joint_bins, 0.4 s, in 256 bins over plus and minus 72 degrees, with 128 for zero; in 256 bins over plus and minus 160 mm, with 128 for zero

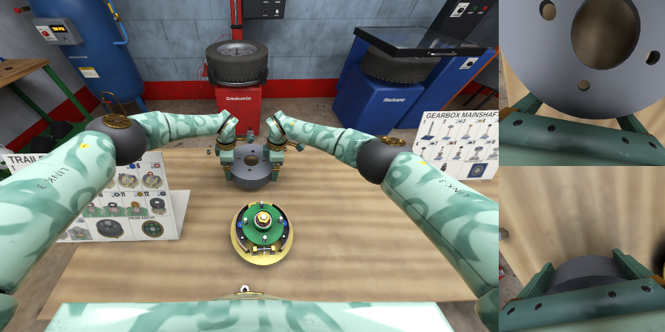R joints 78 10 -91 52 -128 90 107, 574 -97 50, 0 0 -100, -100 0 0, 110. L joints 88 5 -116 50 -100 77 -67, 574 80 53, 0 1 -100, -100 -1 0, 110. Torso joints 371. Base. Head 0 50. Camera 133 0 583, 64 0 -77, 0 -100 0

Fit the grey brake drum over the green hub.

133 138 127 151 127 135 136 255 137 137 128 153 125 129 143 255 128 128 128 128 128 128
